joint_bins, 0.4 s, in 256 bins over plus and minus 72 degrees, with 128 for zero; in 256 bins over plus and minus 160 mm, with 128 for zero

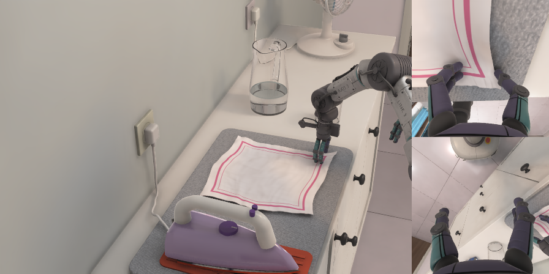R joints 142 -5 50 100 -32 -55 -25, 274 25 934, 0 0 -100, 0 100 0, 83, tips 0 -50 96, 8 49 97, -8 49 97. L joints 123 -11 -16 81 26 -47 110, 403 191 843, 0 1 -100, 61 -79 -1, 42, tips 0 25 97, 8 -28 97, -8 -28 96. Torso joints 258. Camera -718 970 1760, 78 -31 -54, -39 -92 -4

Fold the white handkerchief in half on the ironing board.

128 128 128 128 128 128 128 255 128 128 128 128 128 128 128 128 128 128 128 128 128 128 128 128 65 128 121 125 128 135 127 128 135 127 128
